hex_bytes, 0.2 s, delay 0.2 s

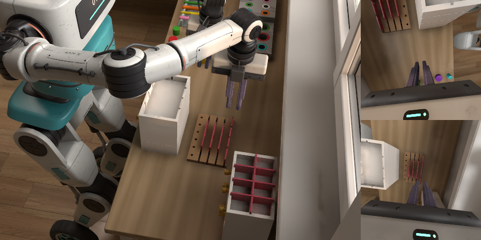R 146 883 809, 0 100 0, 97 0 -22, 14. L 78 983 1076, -7 100 2, -97 -7 22, 13. Base. Camera 1090, 0 76 65, 100 0 0

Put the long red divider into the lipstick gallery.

8017FA87E800800800E34800800800800800800E6D805800801
